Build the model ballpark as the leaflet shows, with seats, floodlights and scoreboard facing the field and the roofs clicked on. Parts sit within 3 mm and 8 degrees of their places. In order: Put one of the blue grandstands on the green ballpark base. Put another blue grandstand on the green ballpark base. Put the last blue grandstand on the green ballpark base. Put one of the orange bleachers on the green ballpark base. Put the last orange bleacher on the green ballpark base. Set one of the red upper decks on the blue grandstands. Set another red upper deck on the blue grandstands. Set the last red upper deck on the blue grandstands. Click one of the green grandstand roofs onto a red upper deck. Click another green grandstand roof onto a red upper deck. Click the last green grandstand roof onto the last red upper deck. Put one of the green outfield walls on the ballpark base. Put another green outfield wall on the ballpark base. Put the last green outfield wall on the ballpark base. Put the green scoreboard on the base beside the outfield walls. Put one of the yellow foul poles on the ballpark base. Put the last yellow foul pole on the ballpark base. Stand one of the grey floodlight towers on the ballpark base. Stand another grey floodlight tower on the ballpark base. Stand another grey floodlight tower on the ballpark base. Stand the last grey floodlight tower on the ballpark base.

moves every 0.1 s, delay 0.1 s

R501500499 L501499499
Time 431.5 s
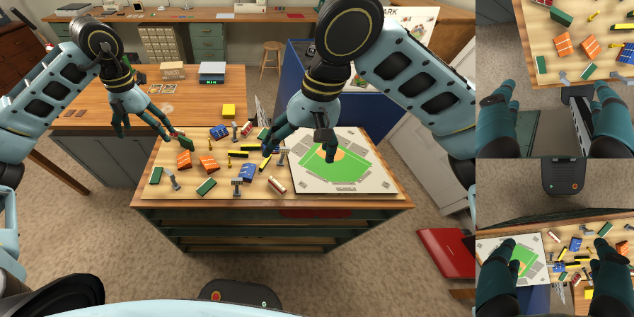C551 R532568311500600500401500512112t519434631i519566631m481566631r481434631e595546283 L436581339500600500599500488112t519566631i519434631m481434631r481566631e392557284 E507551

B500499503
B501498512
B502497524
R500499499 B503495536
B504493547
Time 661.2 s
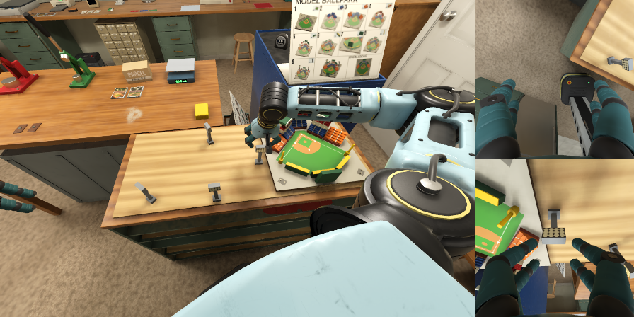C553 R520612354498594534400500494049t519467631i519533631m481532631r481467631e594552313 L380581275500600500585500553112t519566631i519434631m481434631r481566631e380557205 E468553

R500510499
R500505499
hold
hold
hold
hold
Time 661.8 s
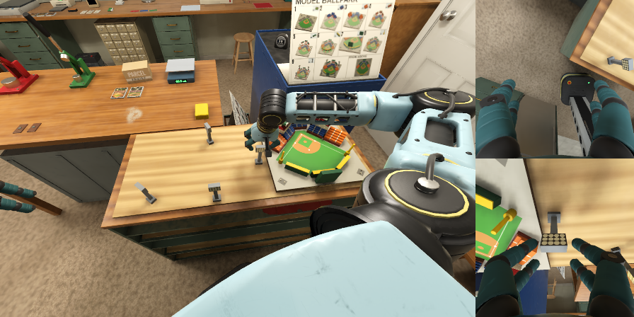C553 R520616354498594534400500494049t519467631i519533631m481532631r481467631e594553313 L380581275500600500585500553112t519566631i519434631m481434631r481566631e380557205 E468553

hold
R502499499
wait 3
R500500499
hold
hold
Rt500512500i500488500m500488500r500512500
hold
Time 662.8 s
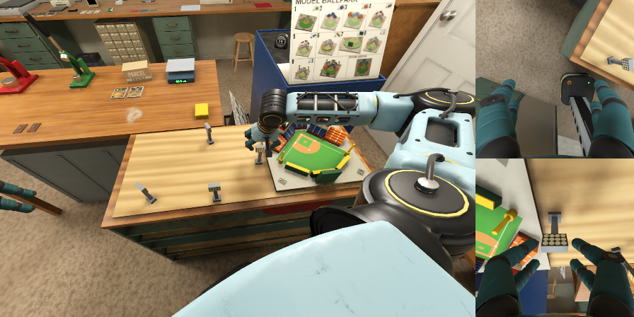C553 R521616354498594534400500494049t519467631i519533631m481532631r481467631e594553313 L380581275500600500585500553112t519566631i519434631m481434631r481566631e380557205 E468553

Rt500512500i500488500m500488500r500512500
Rt500508500i500491500m500492500r500509500
Rt500504498i500491497m500493497r500507497
Rt500509496i500482493m500487494r500513494
Rt500514495i500475490m500482492r500517492
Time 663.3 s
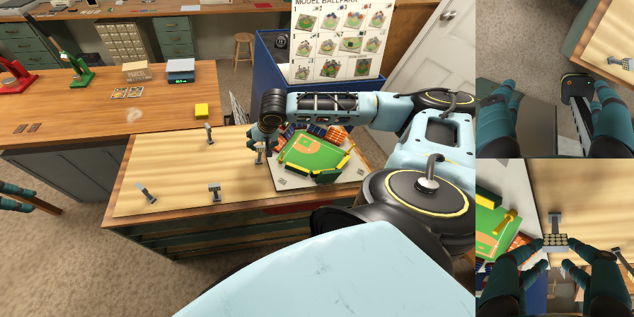C553 R521616354498594534400500494031t519477631i519524631m481515629r481485629e594553313 L380581275500600500585500553112t519566631i519434631m481434631r481566631e380557205 E468553

Rt500514495i500477491m500486494
Rt500517495i500476491m500490496r500510496
Rr500506498
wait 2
R501484500500501500500
R504468502500503500500
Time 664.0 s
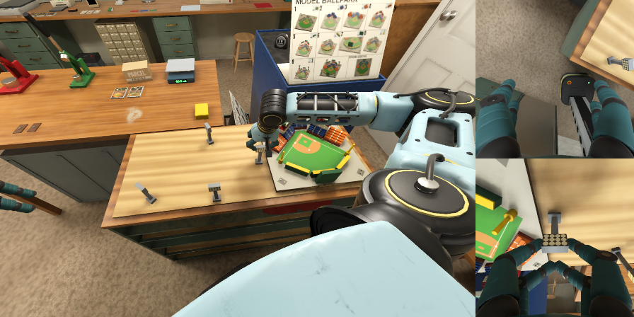C553 R521616354498594534400500494030t519477631i519524631m481506626r481494626e594553313 L380581275500600500585500553112t519566631i519434631m481434631r481566631e380557205 E468553

R512450507500505500500
R521440512500507500500
R535439521500510500500
R547444528500512500500
R557454535500514499500
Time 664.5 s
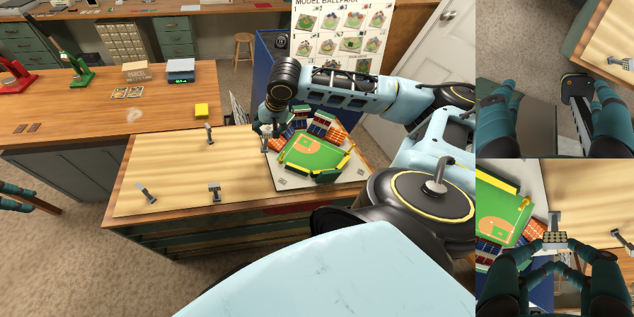C553 R527597358500594534400500502030t519477631i519524631m481506626r481494626e598549310 L380581275500600500585500553112t519566631i519434631m481434631r481566631e380557205 E468553

R563464539500515499500
R567473542500516499500
R569480543501517500500
R571485544501517499500
R572489544501517499500
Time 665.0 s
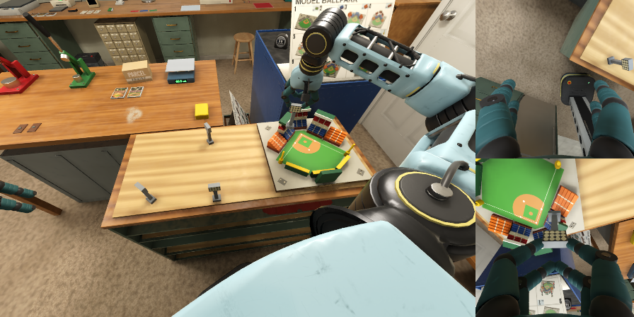C553 R552583374507594532403500523030t519477631i519524631m481506626r481494626e602546304 L380581275500600500585500553112t519566631i519434631m481434631r481566631e380557205 E468553

R573493544501517499500
R572496544501517499500
R572500544501516499500
R571506543501515499500
R566520539501514498500e479501522 Le499500501
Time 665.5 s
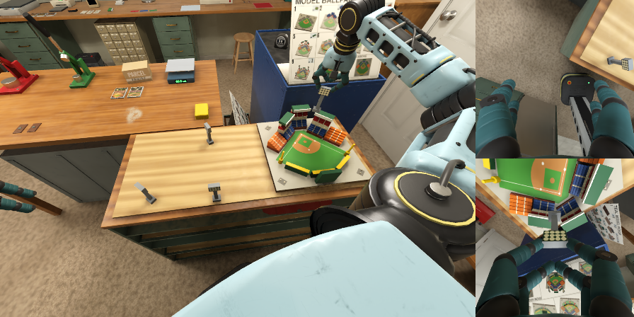C553 R581580393514595529411499545030t519477631i519524631m481506626r481494626e600547307 L380581275500600500585500553112t519566631i519434631m481434631r481566631e379557205 E468553

R558535534501513498500
R542548524502511498500
R527556514502508498500
R514553506
R506544501
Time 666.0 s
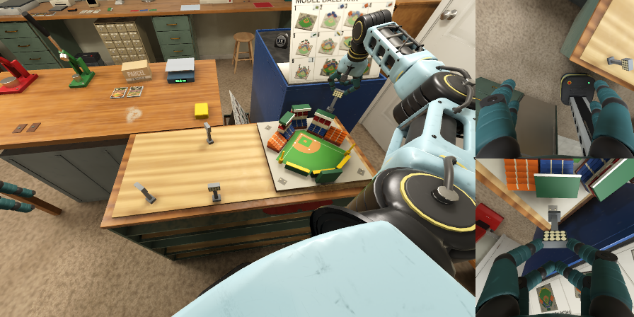C553 R603596406519594526420500560030t519477631i519524631m481506626r481494626e591549315 L380580274500600500585500553112t519566631i519434631m481434631r481566631e379557205 E468553

R502528499501501499500
hold
hold
hold
hold
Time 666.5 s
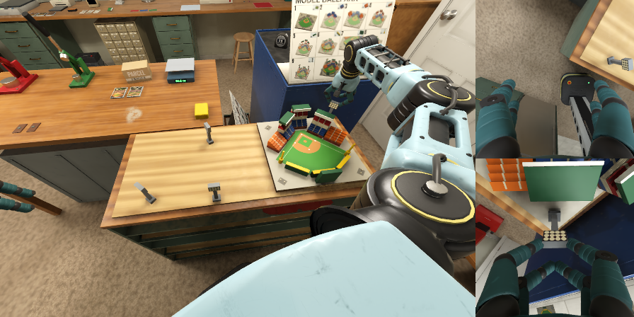C553 R604606407521594527421500561030t519477631i519524631m481506626r481494626e591551315 L380580274500600500585500553112t519566631i519434631m481434631r481566631e379557205 E468553

hold
hold
hold
R499499498
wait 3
R500499498500500501500
hold
R500501498
R500504498500500501500
R500506498
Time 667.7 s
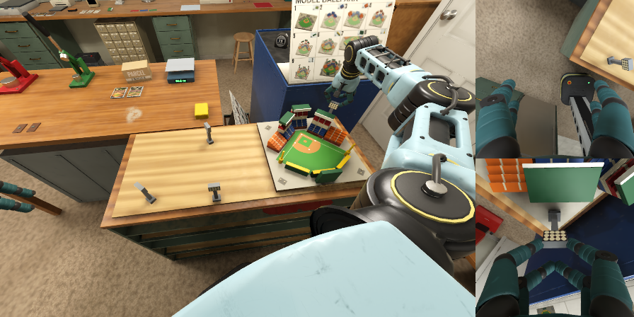C553 R604606407520594527421500561030t519477631i519524631m481506626r481494626e592551315 L380580274500600500585500553112t519566631i519434631m481434631r481566631e379557205 E468553

R500507498
hold
hold
hold
hold
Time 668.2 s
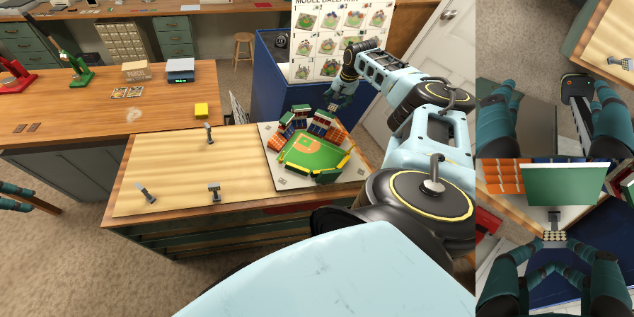C553 R604609406519594527421499561030t519477631i519524631m481506626r481494626e592552315 L380580274500600500585500553112t519566631i519434631m481434631r481566631e379557205 E468553

Rt500508498i500487497m500497499r500503499
R499498499t500500499i500499500m500500501r500500501
R499496499t500498500i500502500m500502500r500498500
R499494499t500496500i500504500m500504500r500496500
R494484498500498500500t500490500i500510499m500517502r500483502
R486475496500496500500t500488500i500511499m500520503r500479503
R466473492500493500500t500494501i500505500m500519504r500480504
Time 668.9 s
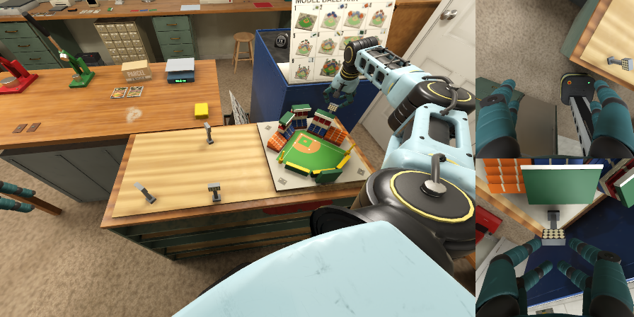C553 R603606406519594527420499560044t519470631i519530631m481515628r481485628e592551315 L380580274500600500585500553112t519566631i519434631m481434631r481566631e379557205 E468553

R448476488499490500500i500501500m500513502
R432484485499487501500t500502500m500508501r500493501
R425490484498484501500m500505501r500496501
R421495483498482501500
R420498483497480501500
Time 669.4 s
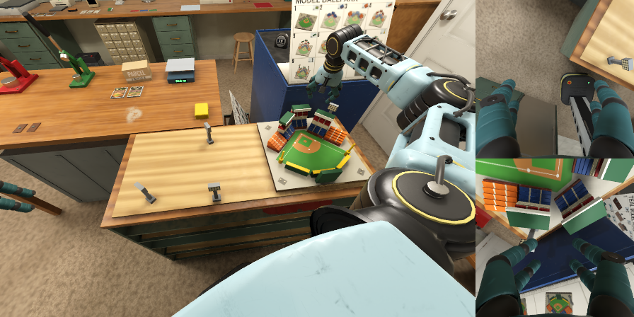C553 R576598402513595529410500543050t519467631i519534631m481532631r481468631e594550313 L380580275500600500585500553112t519566631i519434631m481434631r481566631e379557205 E468553

R420499483497478501500r500499500e488500511
R420500482497477501500
R420500483497476501500
R420501483497476501500
R420501483497476501500
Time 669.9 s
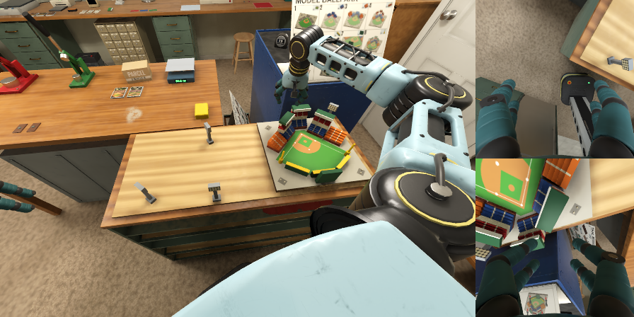C553 R546598396505596528401500516050t519467631i519534631m481533631r481467631e589550317 L380580274500600500585500553112t519566631i519434631m481434631r481566631e379557205 E468553

R420502483497476501500
R421502483497476500500e461502521
R421503483497476500500e457501520
R421503483497477500500
R421504483498478500500
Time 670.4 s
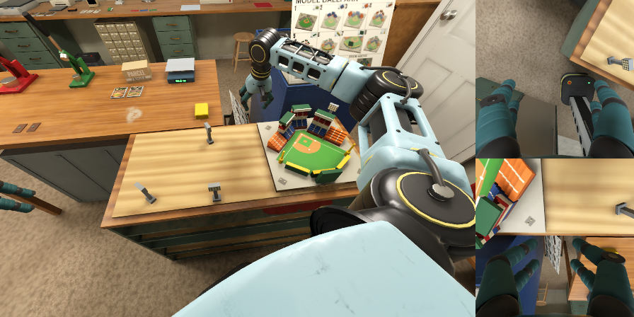C553 R513599389496597524402501482050t519467631i519534631m481533631r481467631e575552325 L380580274500600500585500553112t519566631i519434631m481434631r481566631e380557205 E468553

R421506484498480500500
R422508484499481500500
R426511484499484500500
R433514485499486500500
R447518488499490500500
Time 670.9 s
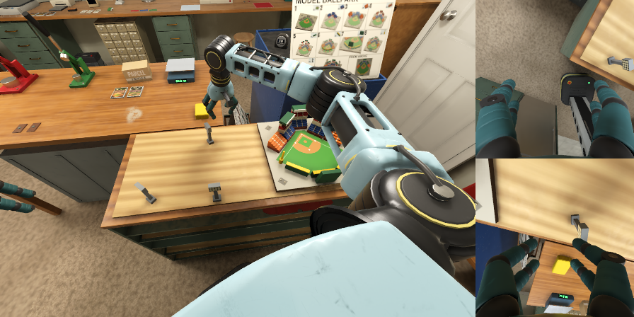C553 R481603383491598519410500456050t519467631i519534631m481533631r481467631e553553331 L380580274500600500585500553112t519566631i519434631m481434631r481566631e380557205 E468553

R463519491500493500500
R479515495
R491508498501498501500
R498503499
hold
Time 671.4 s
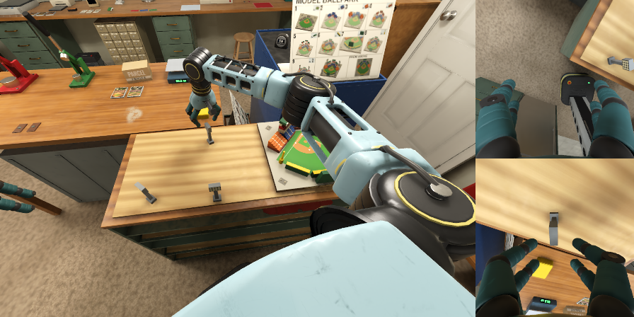C553 R468609381490598518414500449050t519467631i519534631m481533631r481467631e539556330 L380580274500600500585500553112t519566631i519434631m481434631r481566631e380557204 E468553

hold
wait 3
R503500499
Re499496501
hold
hold
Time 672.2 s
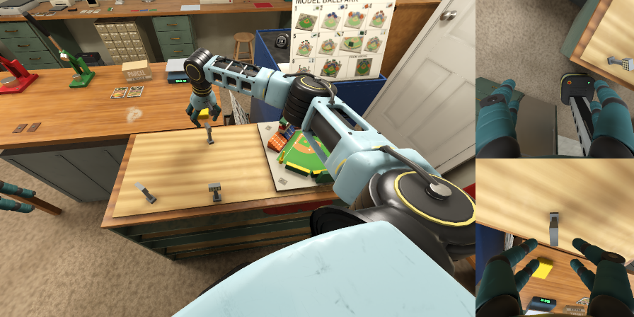C553 R468609381489598518414500448050t519467631i519534631m481533631r481467631e540556330 L380580274500600500585500553112t519566631i519434631m481434631r481566631e380557205 E468553

R501499500
hold
hold
R501505499500499500500t500505500i500495500m500495500r500505500
R501511499
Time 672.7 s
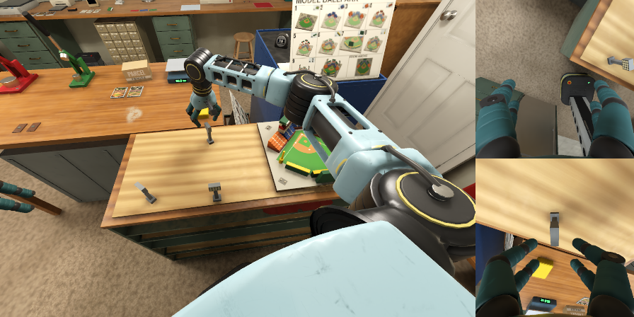C553 R468609381489598518414500448050t519467631i519534631m481533631r481467631e540555330 L380580274500600500585500553112t519566631i519434631m481434631r481566631e380557205 E468553

R501514499t500505500i500495500m500495500r500505500
R501514499t500505500i500495500m500495500r500505500
R501512499t500505500i500495500m500495500r500505500
R501509499t500505500i500495500m500495500r500505500
R501505499t500504500i500495500m500495500r500505500
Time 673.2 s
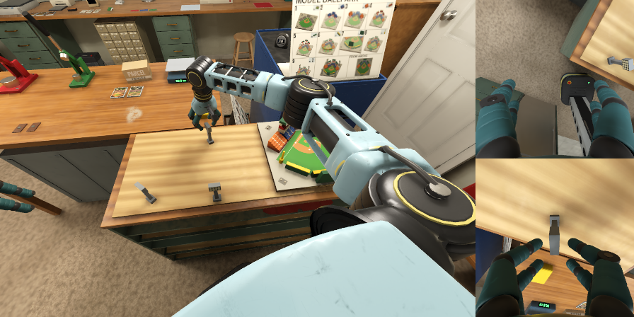C553 R468615381489598518415500448035t519475631i519526631m481526631r481474631e540557330 L380580274500600500585500553112t519566631i519434631m481434631r481566631e380557205 E468553

Rt500504500i500495500m500495500r500505500
Rt500504500i500495500m500495500r500505500
Rt500504500i500495500m500495500r500505500
Rt500504500i500495500m500495500r500505500
Rt500504500i500495500m500495500r500505500
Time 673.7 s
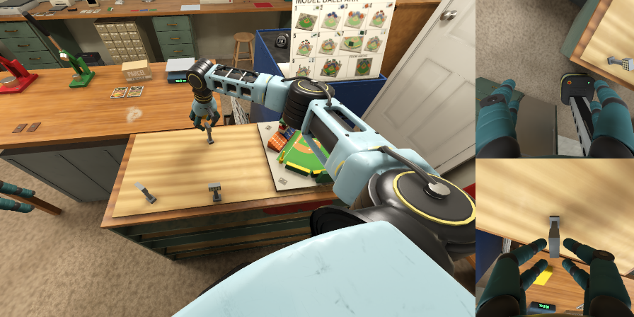C553 R468616381489598518415500448022t519481631i519519631m481519631r481481631e539558330 L380580274500600500585500553112t519566631i519434631m481434631r481566631e380557205 E468553

Rt500504500i500495500m500495500r500505500
Rt500504500i500495500m500495500r500505500
Rt500504500i500495500m500495500r500505500
Rt500504500i500495500m500495500r500505500
Rt500499500i500500499m500495500r500505500
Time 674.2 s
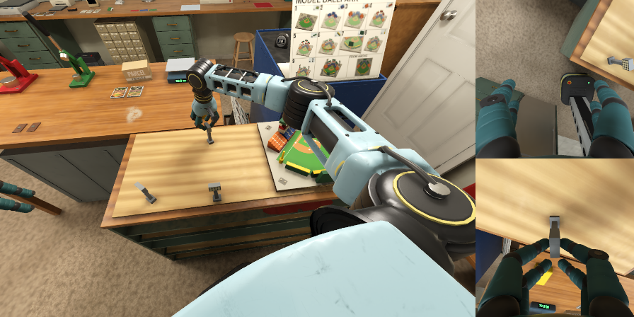C553 R468616381489598518415500448011t519486631i519514632m481512631r481488631e539558330 L380580274500600500585500553112t519566631i519434631m481434631r481566631e380557205 E468553

Ri500500499m500495500r500505500
Rm500495500r500505500
Rt500504499i500495499m500497499r500503499
Rt500510496i500486495m500489494r500511494
Rt500515494i500479490m500482489r500518489
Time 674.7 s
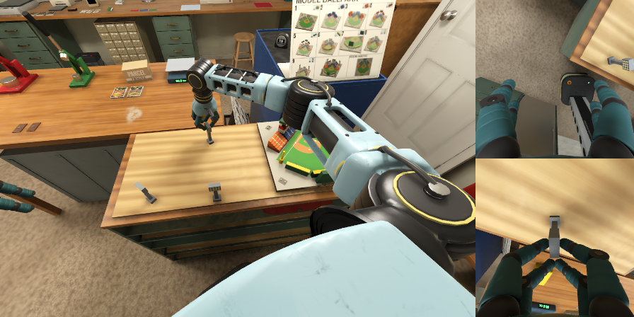C553 R468616381489598518415500448010t519487631i519513631m481506631r481494631e539558330 L380580274500600500585500553112t519566631i519434631m481434631r481566631e380557205 E468553

Rt500515493i500477488m500480488r500520488
Rt500514494r500519489
Ri500478489
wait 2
R506486501500503500500
R514473503500507500500
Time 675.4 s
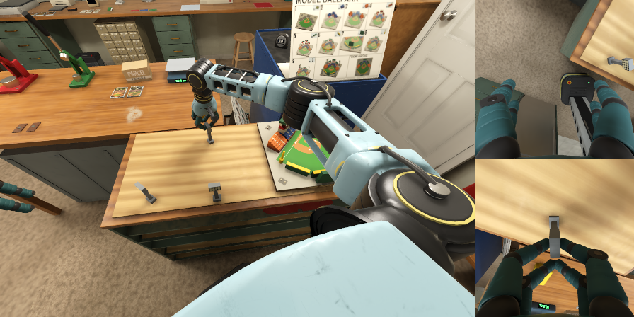C553 R468616381489598518415500448008t519488630i519512631m481505630r481495630e539558330 L380580274500600500585500553112t519566631i519434631m481434631r481566631e380557205 E468553

R533466507500516500500
R552469511500524500500
R567477515500532500500
R574485518500538500500
R577492518499542500500e541493496
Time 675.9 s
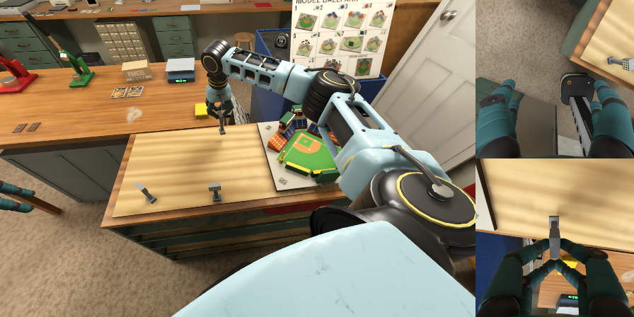C553 R489604386496598521402500480008t519488630i519512631m481505630r481495630e554554331 L380580274500600500585500553112t519566631i519434631m481434631r481566631e380557205 E468553

R578497518499544500500
R578499518499544500500
R578500518500542499500
R575502517500538499500
R569504516500532499500
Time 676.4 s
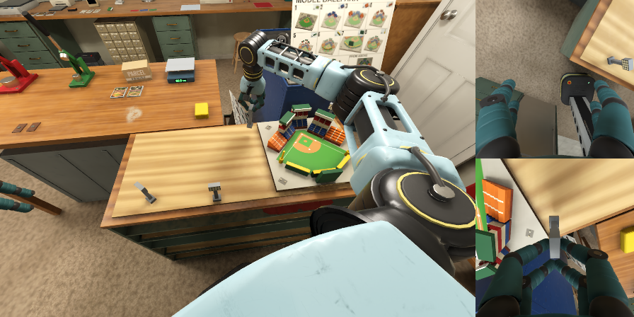C553 R521603394508598519408500540008t519488630i519512631m481505630r481495630e569552328 L380580274500600500585500553112t519566631i519434631m481434631r481566631e380556205 E468553

R557507513500524499500
R543509509500517499500
R526507505
R513504502
hold
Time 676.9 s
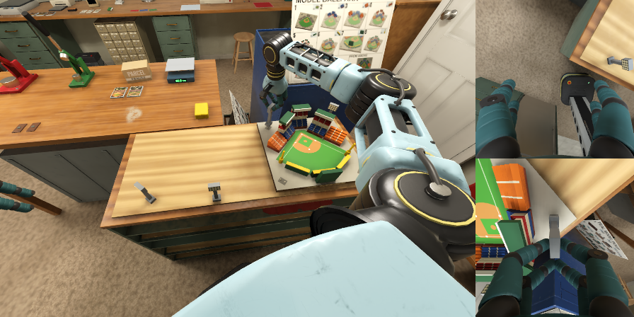C553 R537606398513598516420500560008t519488630i519512631m481505630r481495630e574553326 L380580274500600500585500553112t519566631i519434631m481434631r481566631e379556205 E468553

hold
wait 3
R499499498
hold
hold
hold
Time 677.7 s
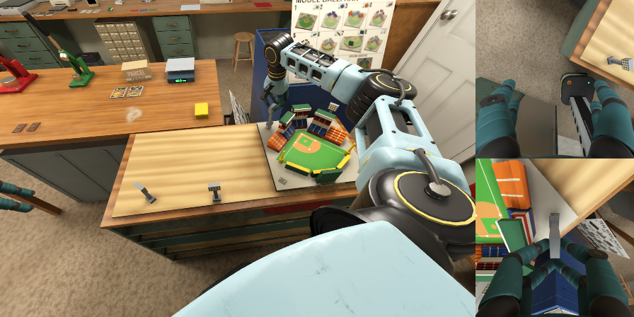C553 R537606398513598516420500560008t519488630i519512631m481505630r481495630e574553326 L380580274500600500585500553112t519566631i519434631m481434631r481566631e380556205 E468553

R500503499501501501500
R500507499501501502500
R500509499
R500508499501500501500
R500508499
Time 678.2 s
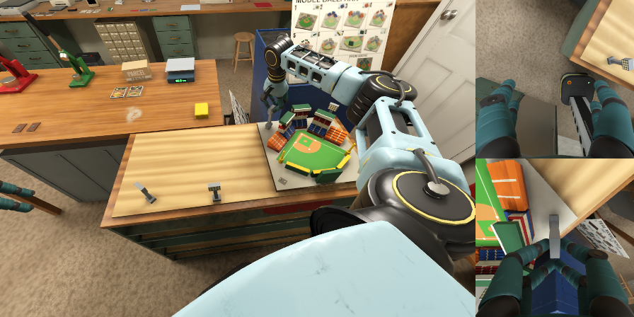C553 R537609398512598517421499561008t519488630i519512631m481505630r481495630e575554325 L380580274500600500585500553112t519566631i519434631m481434631r481566631e380556205 E468553

R500508498
hold
hold
R501500499i500477488
hold
hold
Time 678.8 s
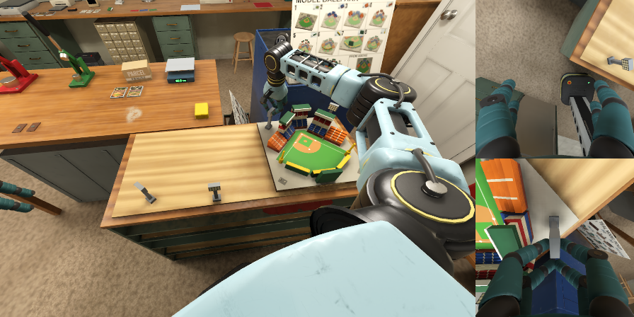C553 R537611398512598518421498561008t519488630i519512631m481505630r481495630e575555325 L380580274500600500585500553112t519566631i519434631m481434631r481566631e380556205 E468553

hold
R500499499t500507498i500488495m500490495r500510495
R500498499t500499500i500501500m500499500r500499500
R500497499t500498500i500502500m500502500r500498500
R499494498t500496500i500504500m500504500r500496500
R496485492500501500500t500490500i500510500m500514500r500487500
R491477483500503500500t500484500i500515500m500519501r500482501
R481475467500506500500t500490500i500511500r500483501e508491497
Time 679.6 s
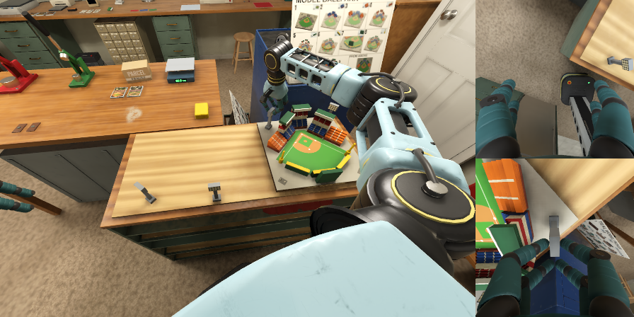C553 R537608397512598518421498561022t519480631i519519631m481513630r481487630e576554325 L380580274500600500585500553112t519566631i519434631m481434631r481566631e380556205 E468553

R472479450499510500500m500511500e509493496
R465485438499514500500e507495497
R461490431499516500500e502499499
R460494429499518500500e496501502
R459496428498520500500e490501505
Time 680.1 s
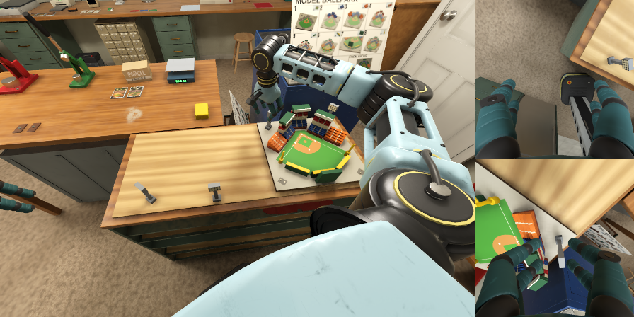C553 R525602379514598517430498572039t519473631i519528631m481527631r481473631e579552323 L380580274500600500585500553112t519566631i519434631m481434631r481566631e380557205 E468553

R459498427498521500500
R459499427498522499500
R459501427498521499500
R459502427498521500500e465505512
R459504427498520500500e462499512
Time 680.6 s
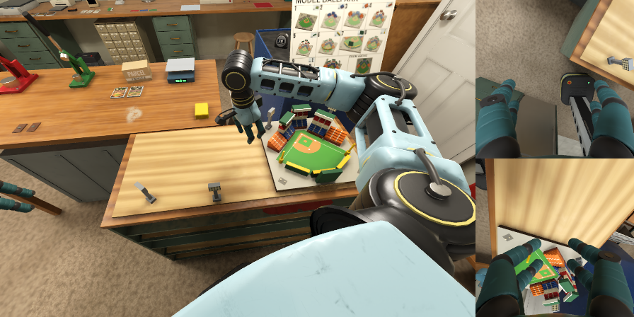C553 R507601346519598511457499590039t519473631i519528631m481527631r481473631e570554327 L380580274500600500585500553112t519566631i519434631m481434631r481566631e380557205 E468553

R459505428499519500500e458492512
R462509432499517500500e454494509
R466512438499514500500e455501506
R473516450498511500500e462507503
R481520462498508501500e472510501
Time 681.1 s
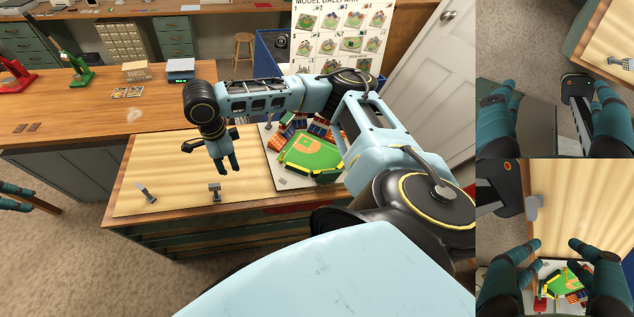C553 R492604321521598506478499598039t519473631i519528631m481527631r481473631e556553331 L380581275500600500585500553112t519566631i519434631m481434631r481566631e380557205 E468553

R489516477
hold
hold
hold
R501500499500500500500
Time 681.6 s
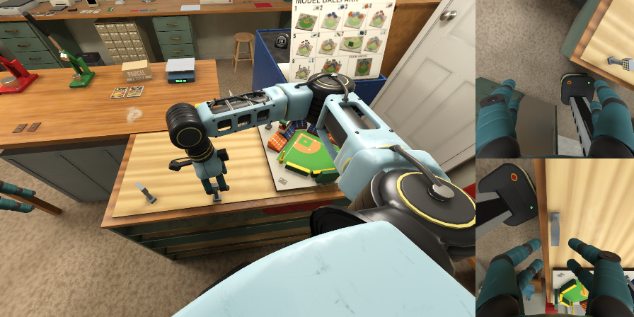C553 R487609311521598503485500599039t519473631i519528631m481527631r481473631e549555331 L380580274500600500585500553112t519566631i519434631m481434631r481566631e380557205 E468553

hold
hold
R501505501t500504500i500495500m500496500r500505500
R501511501
R501515501500501500500t500504500m500496500r500505500
R501515500t500504500i500495500m500496500r500506500
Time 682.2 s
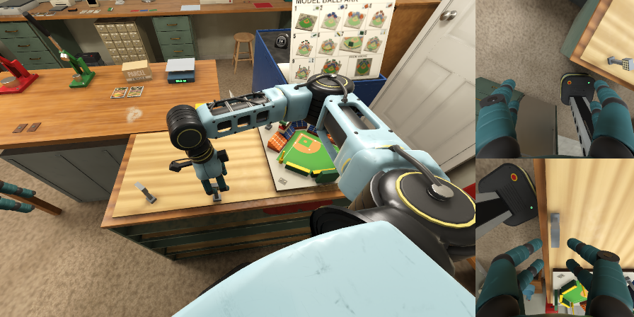C553 R487611312521598503485500599033t519475631i519525631m481525631r481476631e549556331 L380580274500600500585500553112t519566631i519434631m481434631r481566631e380557205 E468553

R501512500t500504500i500495500m500496500r500505500
R501509499t500504500i500495500m500496500r500505500
Rt500504500i500495500m500496500r500506500
Rt500504500i500495500m500496500r500505500
Rt500504500i500495500m500496500r500505500
